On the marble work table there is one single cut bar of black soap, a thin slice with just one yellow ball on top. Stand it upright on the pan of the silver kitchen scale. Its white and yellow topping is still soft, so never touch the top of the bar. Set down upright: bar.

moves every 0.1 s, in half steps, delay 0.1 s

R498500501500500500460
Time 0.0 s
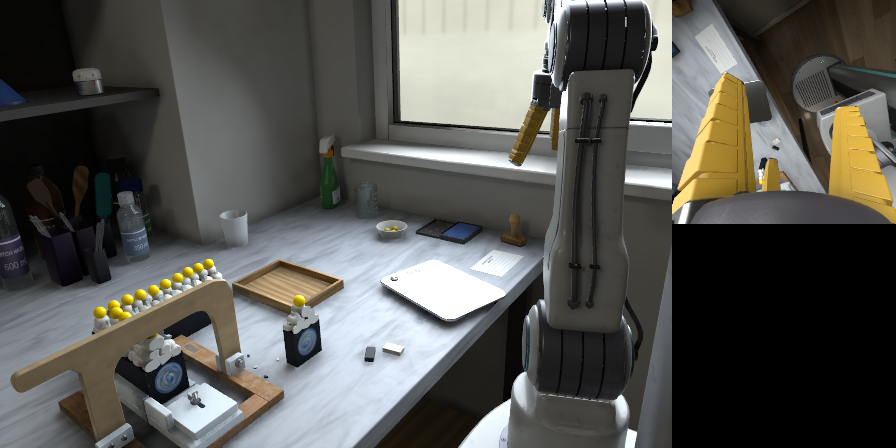C521 R583557466501600504563503422101e565508400

R486504507504498498460
R464512517510492498460
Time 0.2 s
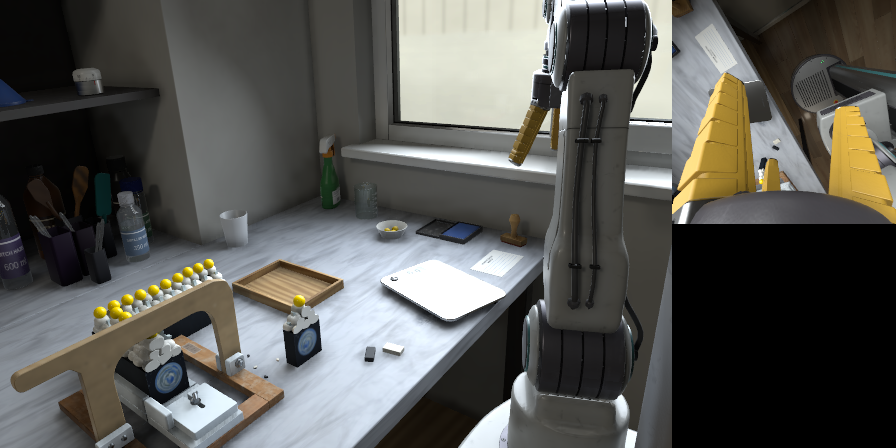C521 R582558466501600505563503422101e565508400

R439520525518488496500
R419526529525484497500
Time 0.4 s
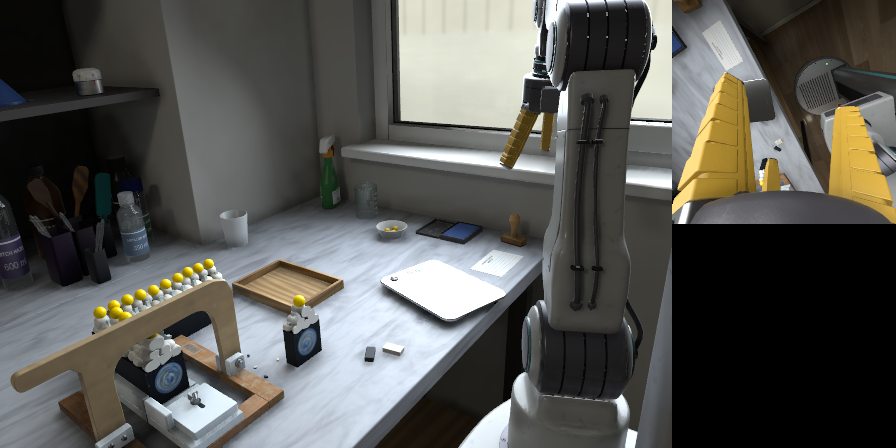C521 R576560469502599511567507426096e563507397

R405528527529482500460
R397530524529482502463
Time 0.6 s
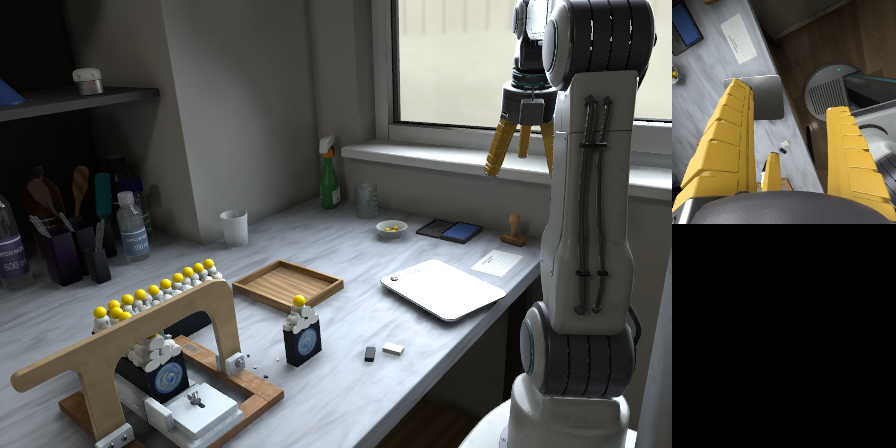C521 R567563471502598522572514432081e561507392

R393530517529482504500
R392528509528482507500
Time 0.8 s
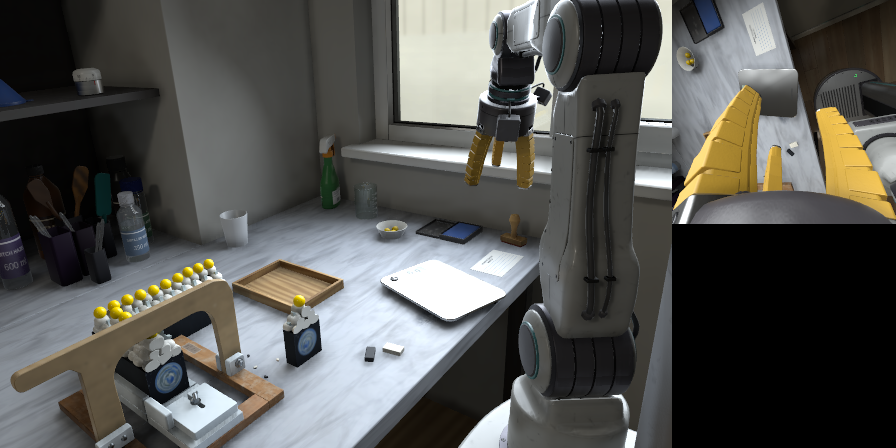C521 R557566473498595532576522439065e560506388

R391528498522480509500
R390528492516480510500
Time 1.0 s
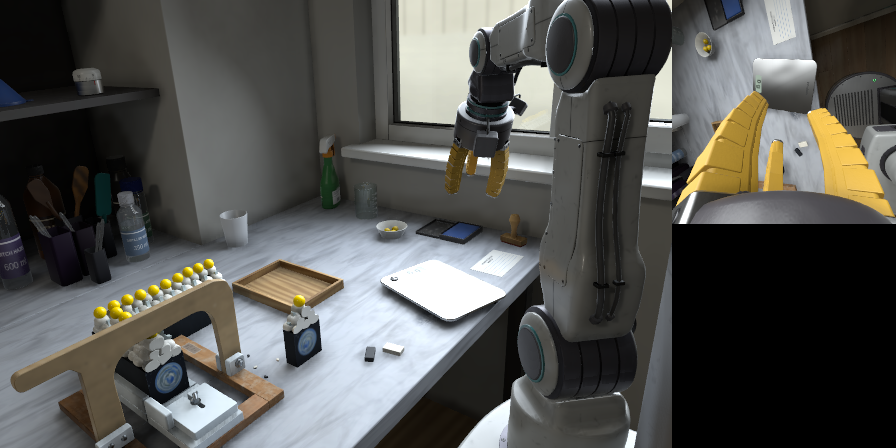C521 R546569473493592540579529446054e560506384

R390528488509480509500
R391528485502480508500
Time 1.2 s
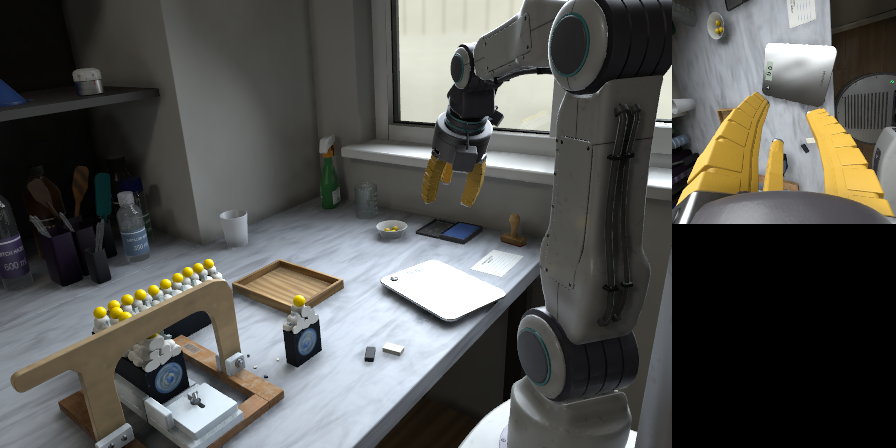C521 R535572472488590542582533453053e561506384

R391530480494480505500
R391532476486482502500
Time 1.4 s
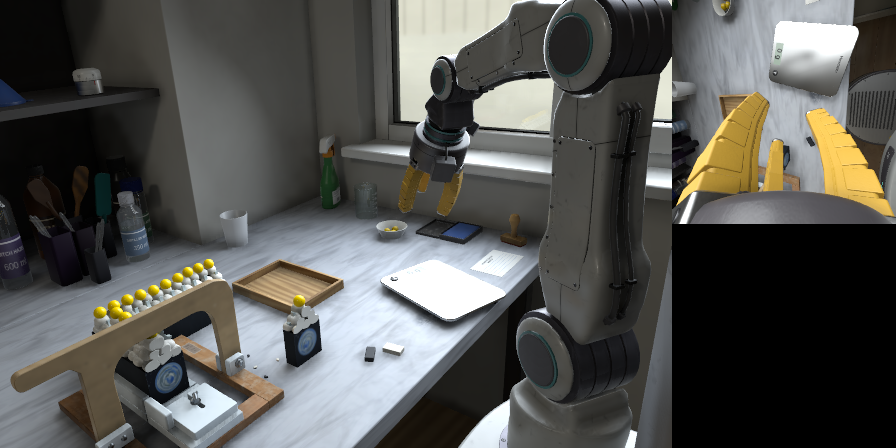C521 R524575470483590540585534459053e559506387

R395530470481482498500
R398530462477482493500
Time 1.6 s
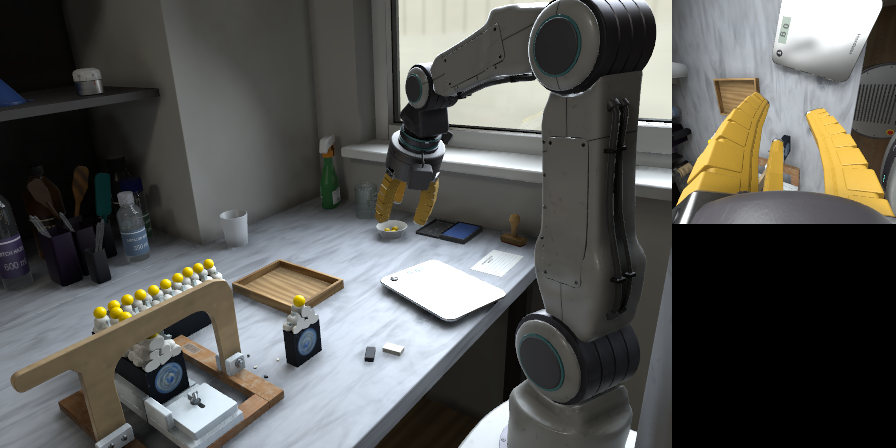C521 R514579468482593532588530462053e556507392

R400530452476482491500
R405530448477482489500
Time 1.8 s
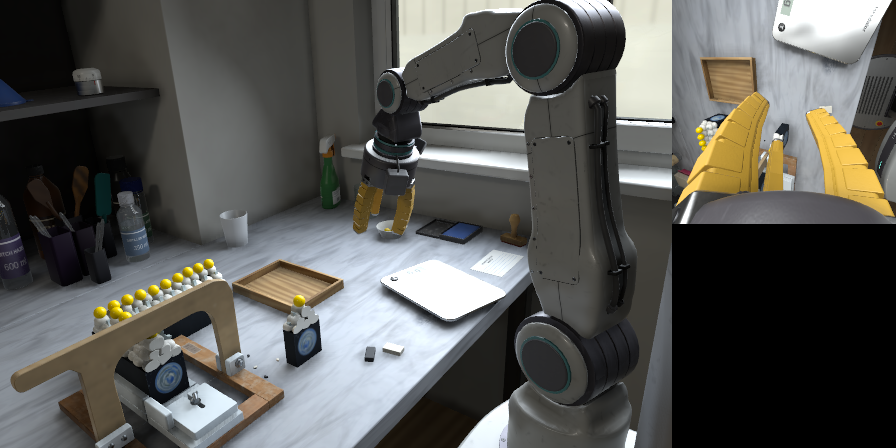C521 R504582463484596523591524466053e551508397

R410528441478482486500
R413528437480482485500
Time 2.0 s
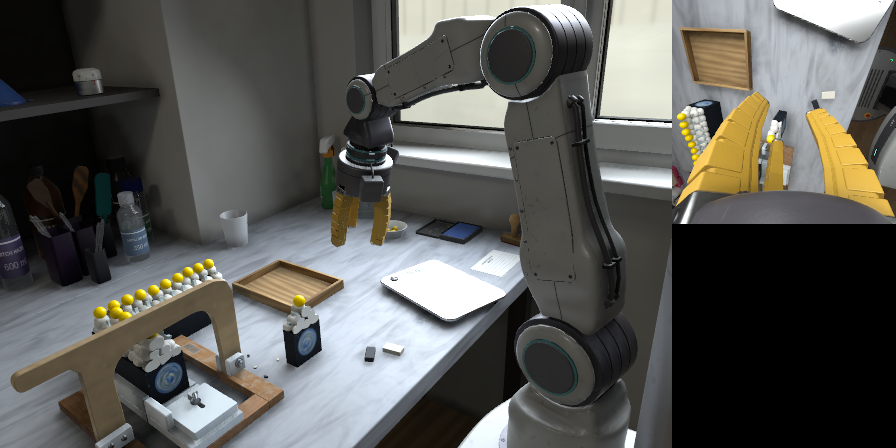C521 R494585457487598514594516470053e545510401

R417532435482482486500
R419536436484484485500
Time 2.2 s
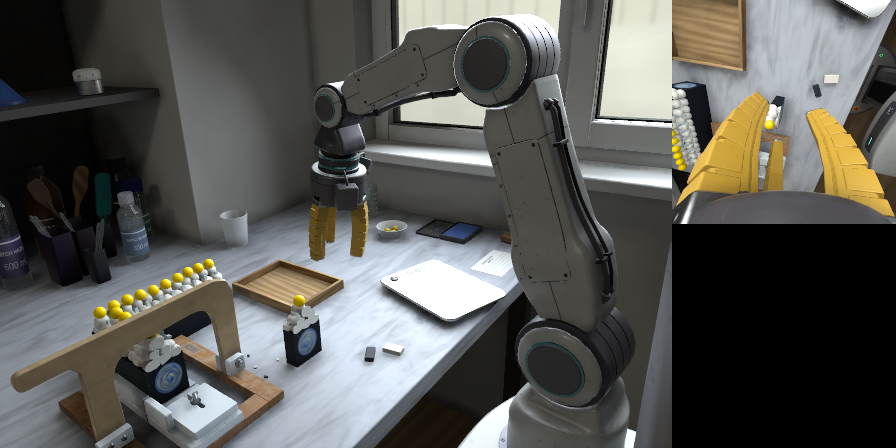C521 R485588450492599507597509476053e539512403

R424542443489484485500
R432546455493486490500
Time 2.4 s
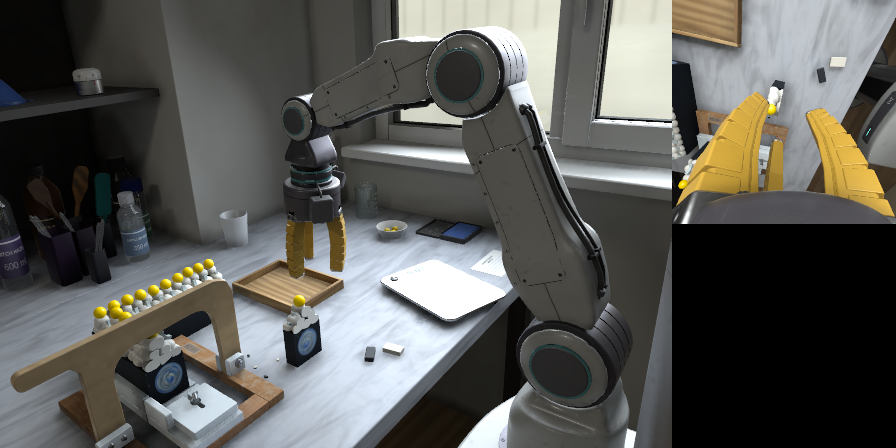C521 R477593444497600502598503481053e531515405

R447542472496488495500
R463532487499492498500
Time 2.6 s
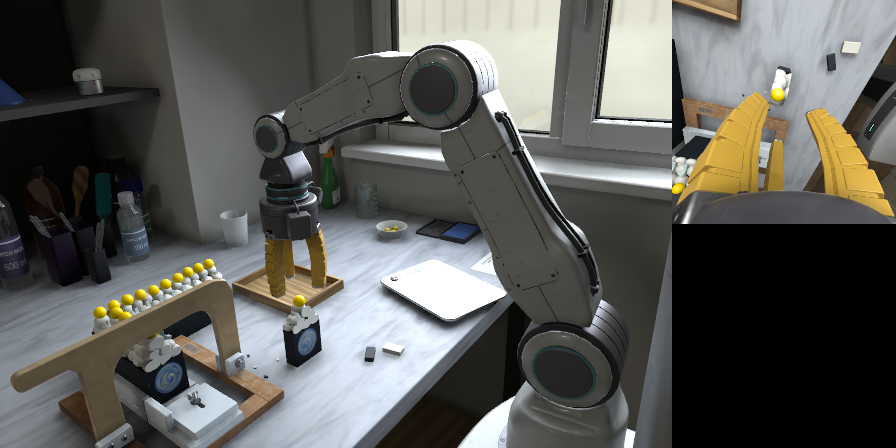C521 R471597440500600500599500486053e525518406

R480520494500496500500
hold
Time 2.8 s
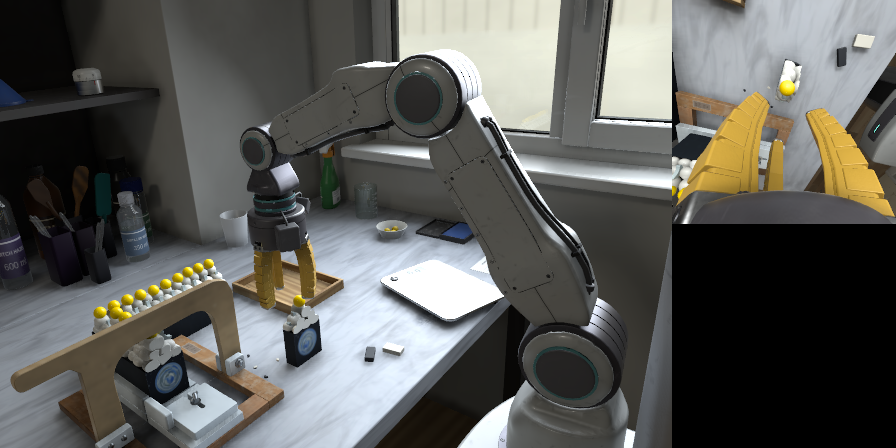C521 R468600439500600500599500488053e522519407

hold
hold
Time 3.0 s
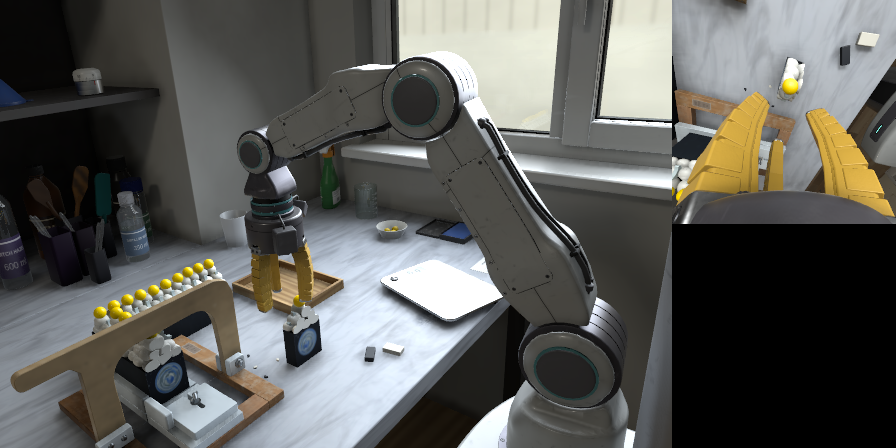C521 R468600439500600500599500488053e522519407

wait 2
R502500504
hold
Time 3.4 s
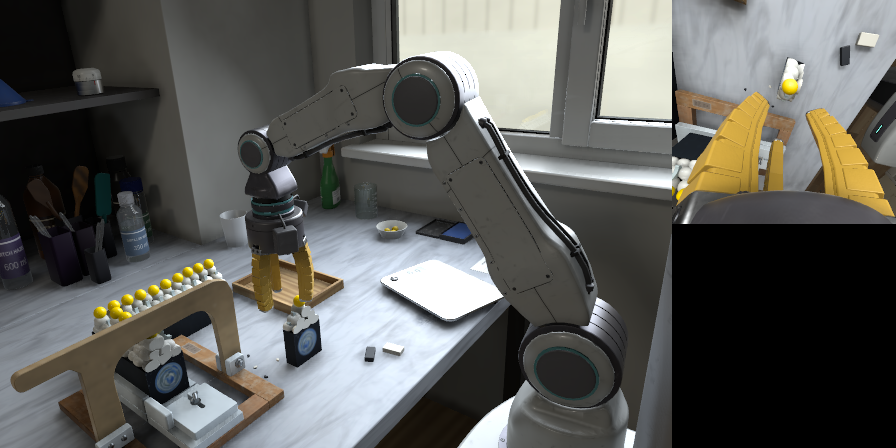C521 R468600439500600500599500488053e523519407

hold
R502502504
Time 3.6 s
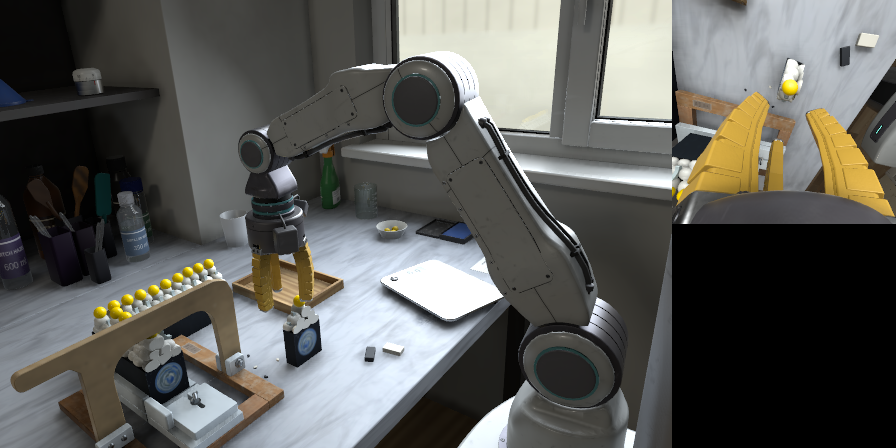C521 R468600439500600500599500488053e523519407

R504524505
R506550508500502500500
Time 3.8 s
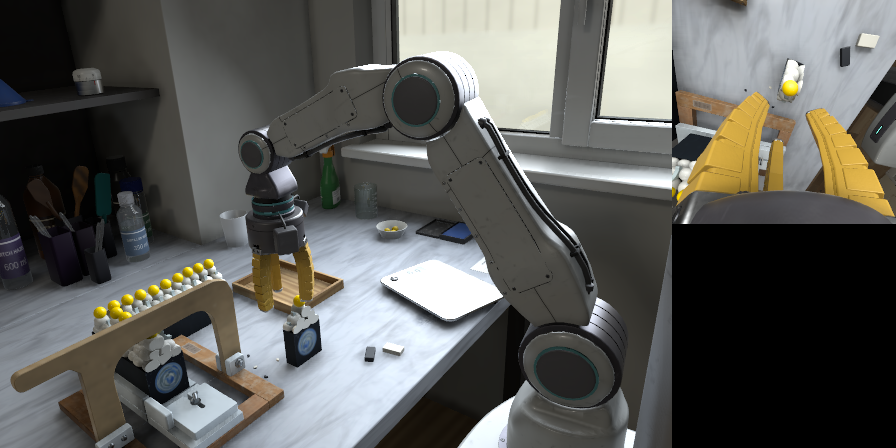C521 R468602440500600500599500488053e522519407

R508570512500504500500
R509578514500504500500
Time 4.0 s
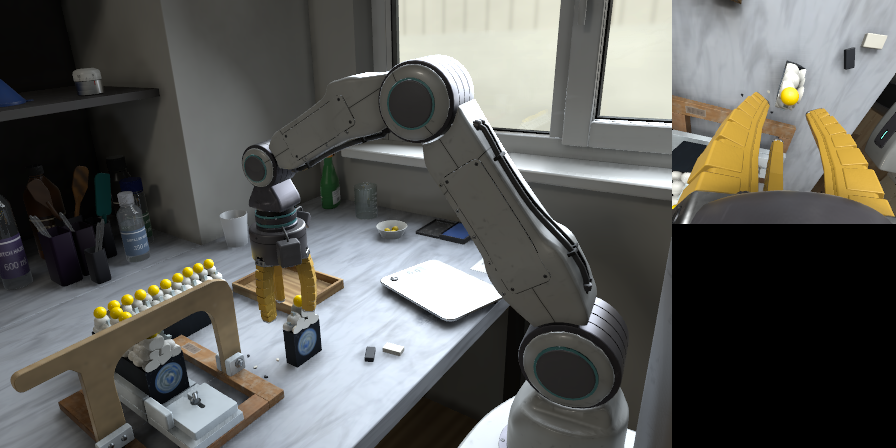C521 R469609441500600500599500486053e520521409

R510570511500504500500
R510552511500504500500
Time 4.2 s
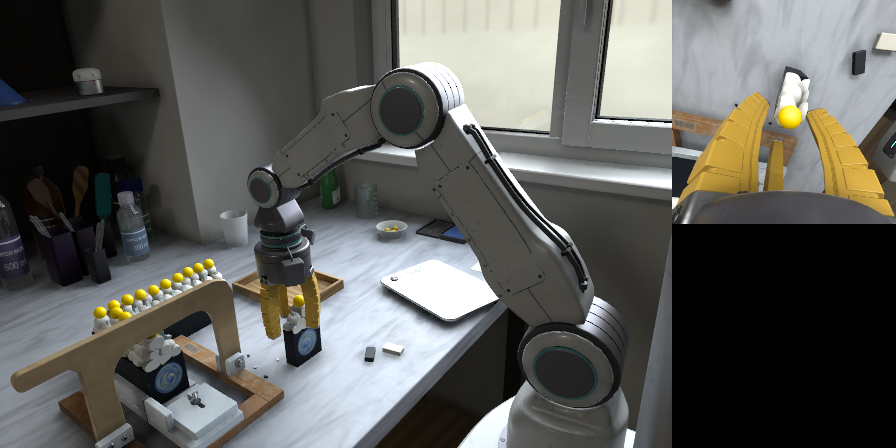C521 R470618442500600500599500485053e518523411

R507536510
R506526508500502500500
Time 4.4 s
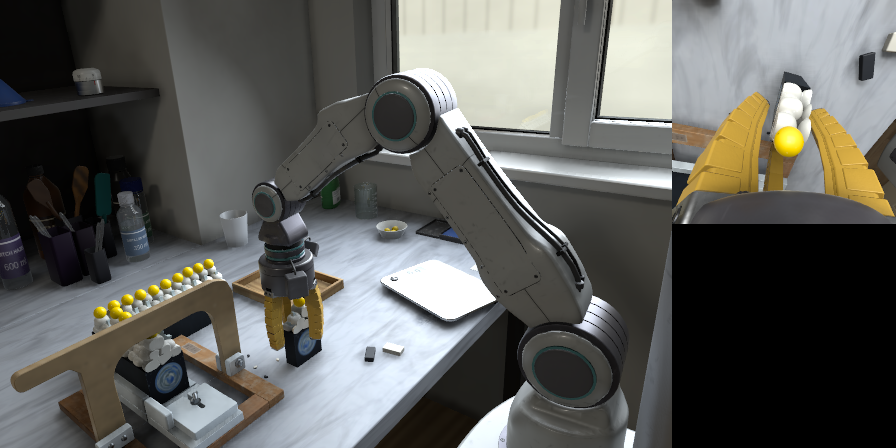C521 R471622443500600500599500484053e517525413

R504514505
hold
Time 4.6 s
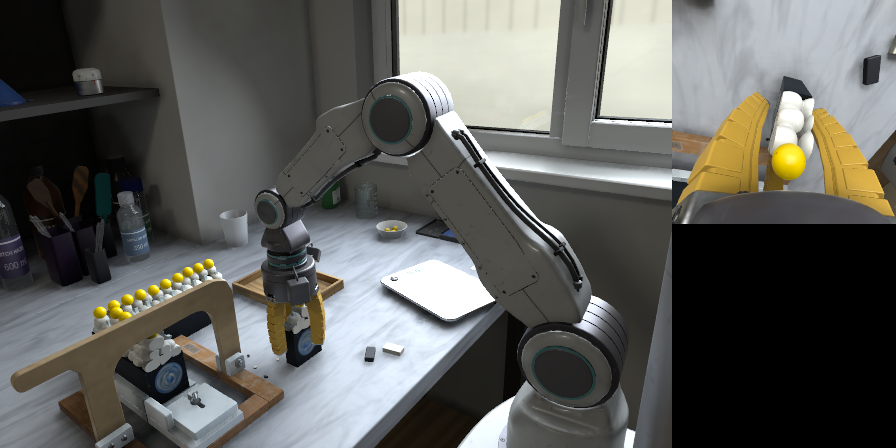C521 R471624444500600500599500483053e516525413

hold
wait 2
R501498502500500500471
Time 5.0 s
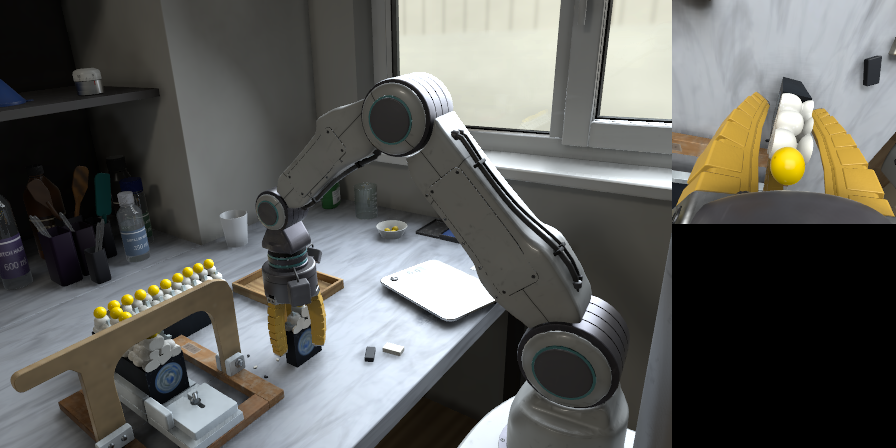C521 R471624444500600500599500483053e517525413

hold
hold
hold
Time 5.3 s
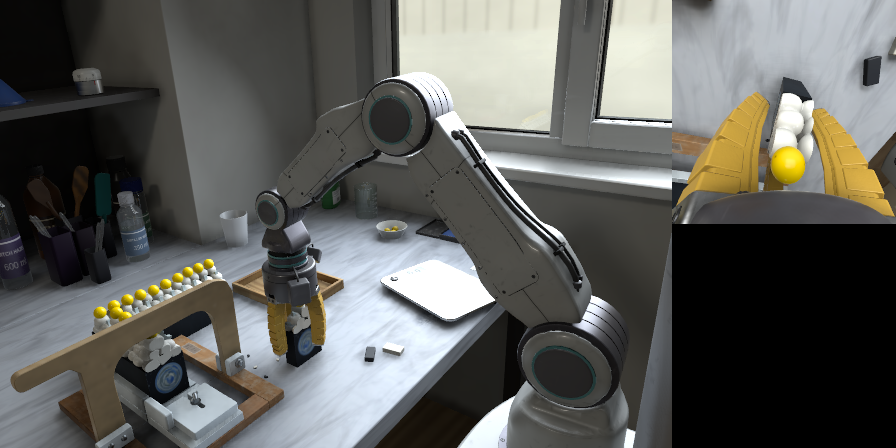C521 R471624444500600500599500483051e517525413

hold
hold
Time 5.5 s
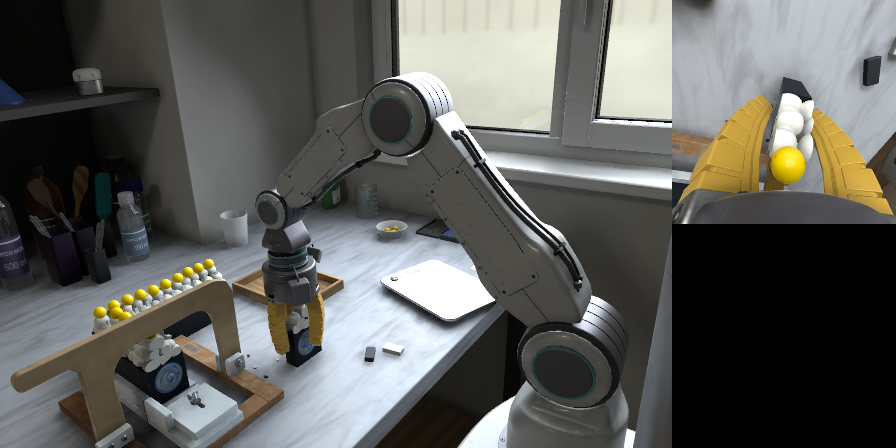C521 R471624444500600500599500483036e517525413

hold
hold
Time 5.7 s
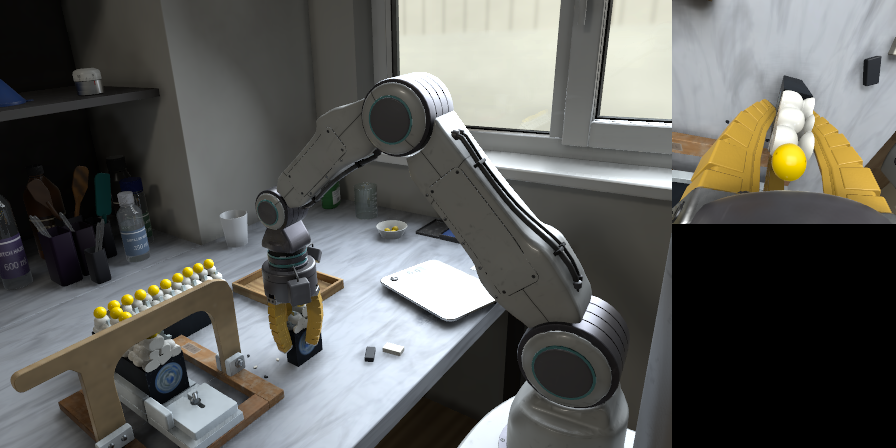C521 R471624444500600500599500483030e517525413

R500498500
R501478502
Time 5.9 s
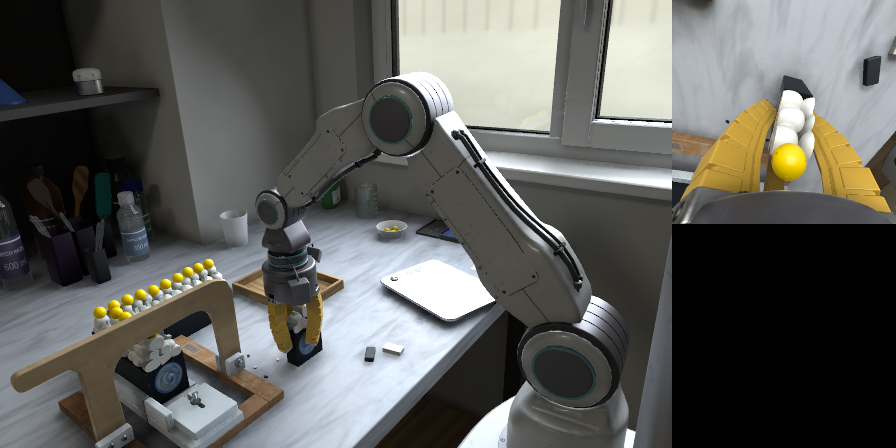C521 R471624444500600500599500483030e517525413

R504454503
R514436511500504500500
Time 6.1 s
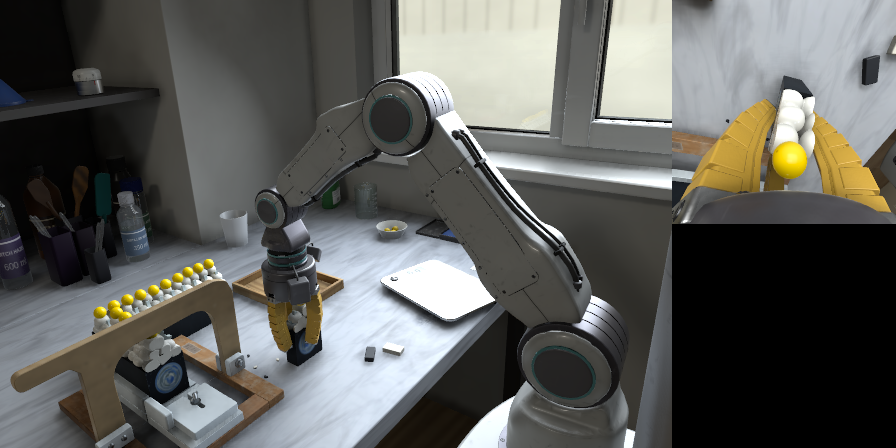C521 R471621444500600500599500483030e518523412

R530430521500510500500
R555450538500518500500
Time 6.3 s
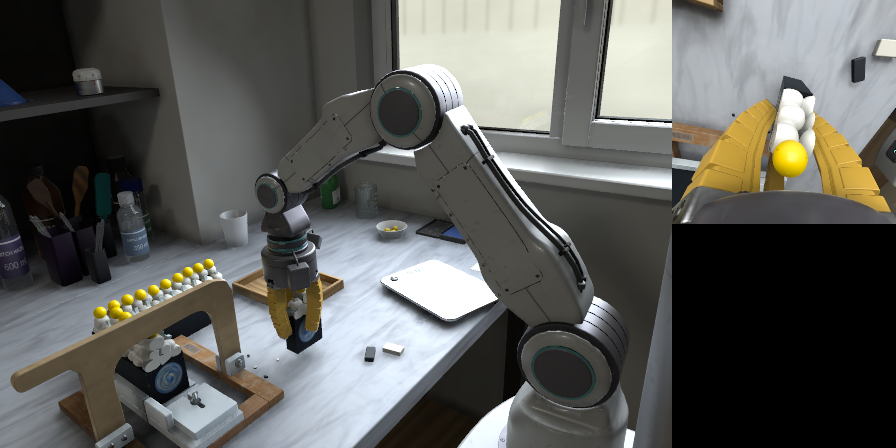C521 R473613445500600500598500481030e522521411

R577476555500524500500
R586492561500528500500
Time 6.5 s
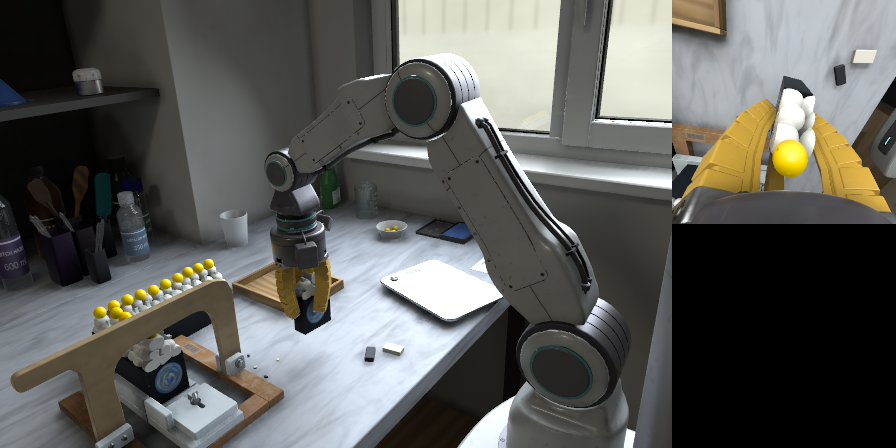C521 R480609450500600500596500473030e528519412

R589498562500530500500
R589500562500530500500
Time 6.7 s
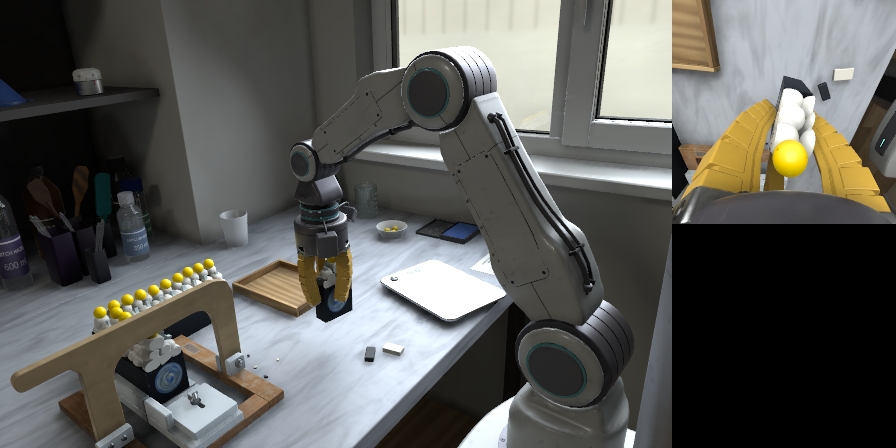C521 R490608457500600500593500463030e532517414

R590500564500530500500
R590500564500530500500
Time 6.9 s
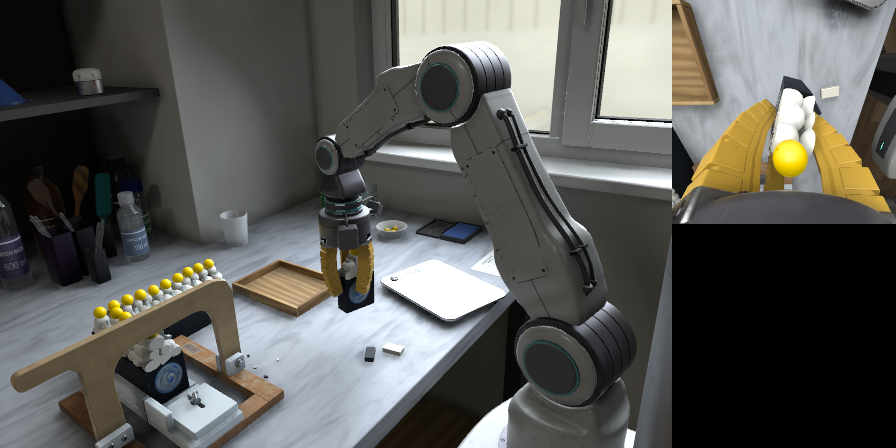C521 R499608463500600500588500453030e536517417

R589500562500532500500
R589500562500532500500
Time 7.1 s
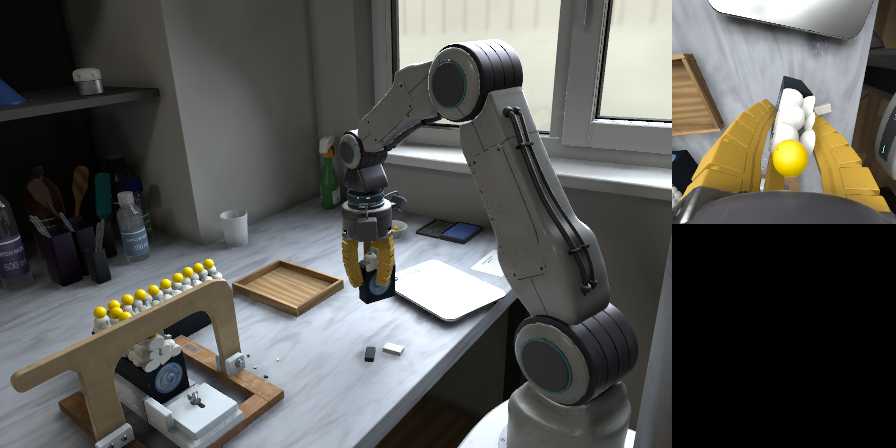C521 R509608470500600500582500443030e540517420

R589500562500530500500
R588502565500528500500
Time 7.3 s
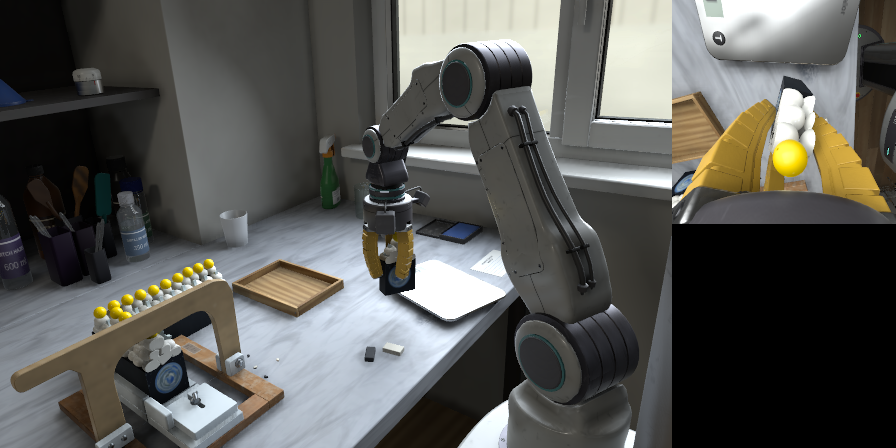C521 R519608477500600500574500433030e544518423

R584508562500528500500
R577518555500524500500
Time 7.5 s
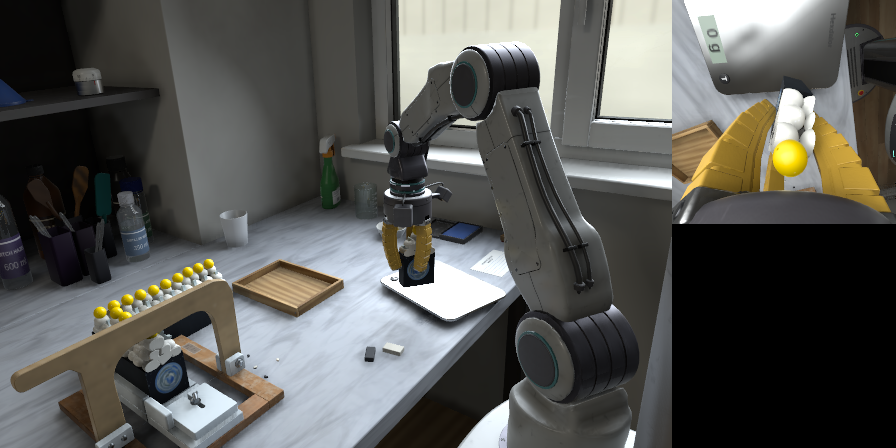C521 R528608484500600500567500426030e548520428

R563526544500518500500
R541526531500512500500
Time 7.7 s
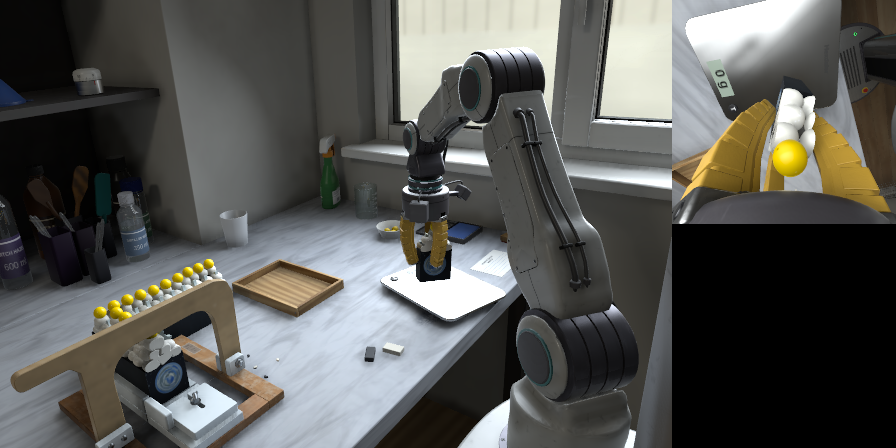C521 R536611489500600499560500420030e550522432

R522522518500508500500
R508512507
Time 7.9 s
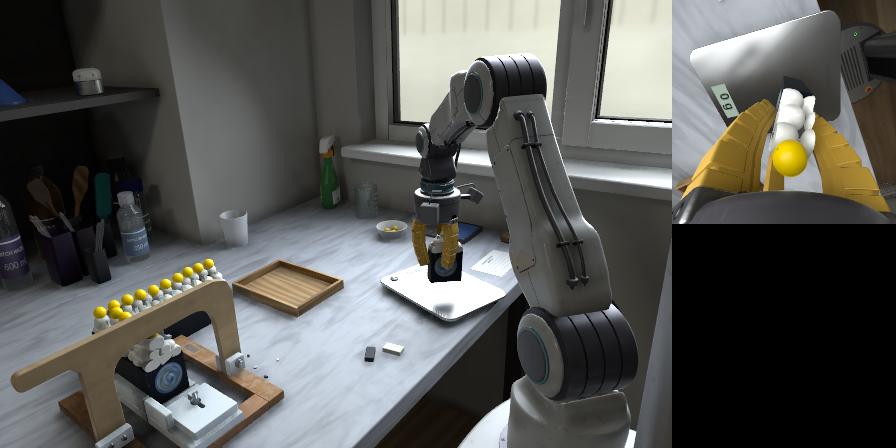C521 R540614492500600499557499418030e551524434

R501504502
R500500500
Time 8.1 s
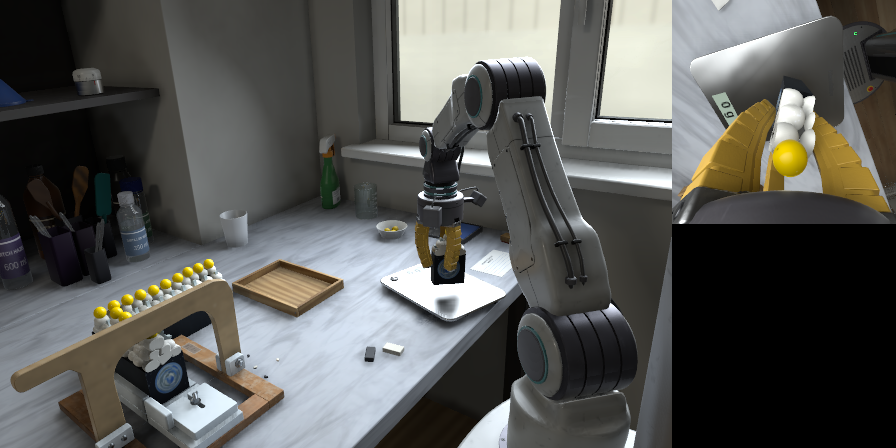C521 R541615493500600499556499417030e551524434

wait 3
R497500499
hold
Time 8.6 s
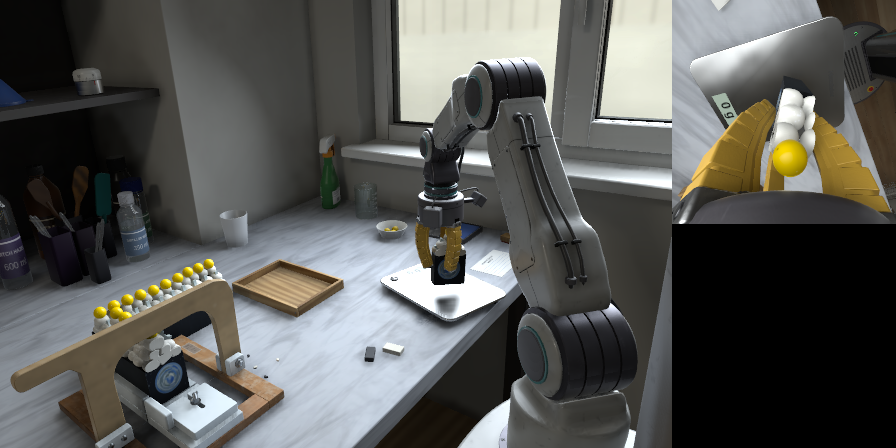C521 R541615493500600499556499417030e551524434

hold
R499498498
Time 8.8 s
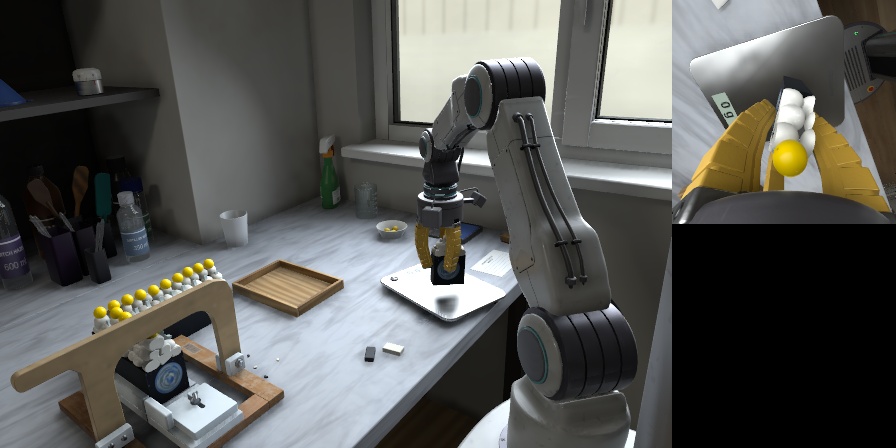C521 R541615492500600499557499417030e551524434

hold
hold
R500512500
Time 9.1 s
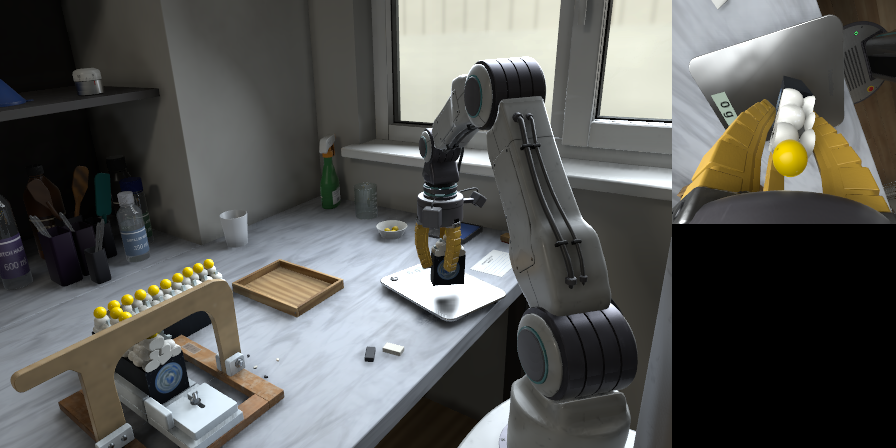C521 R541615492500600499557499417030e551524434

R500524500
R500524500
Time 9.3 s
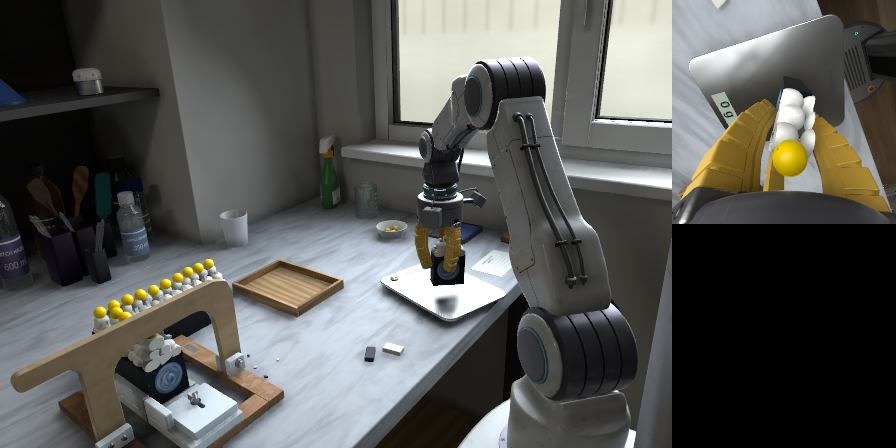C521 R541617492500600499557499418030e551525435

R498514501
R500506500
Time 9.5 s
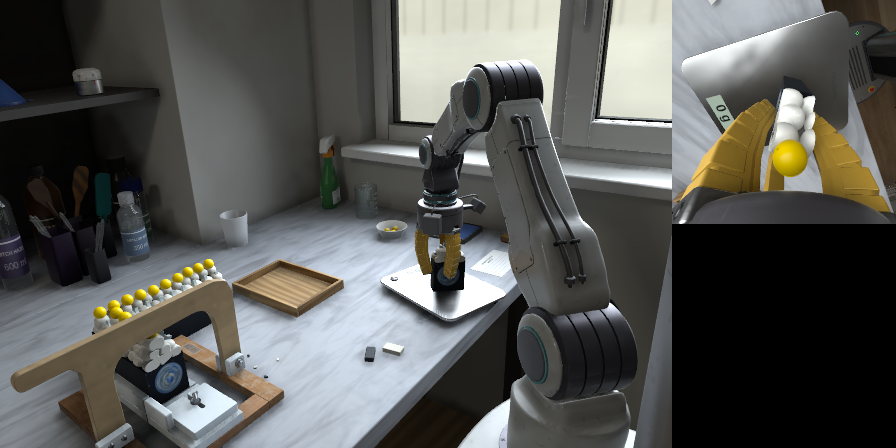C521 R541619492500600499557499418030e551525436

hold
hold
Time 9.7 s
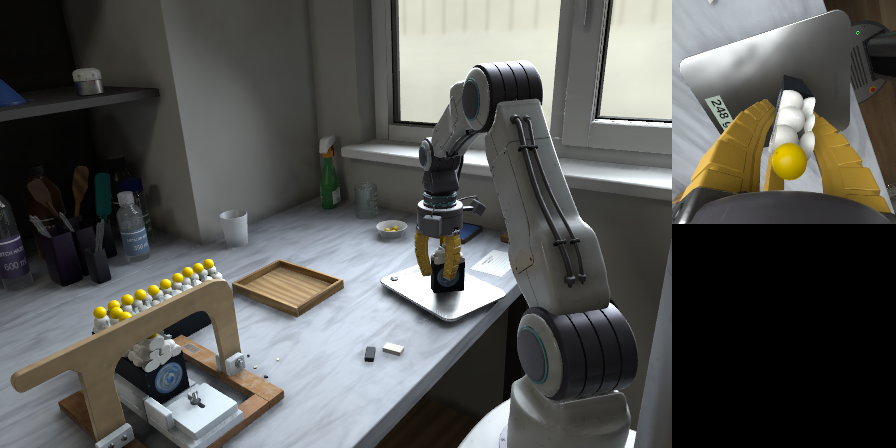C521 R541619492500600500557500417030e551525436

R500504500500500500523
hold
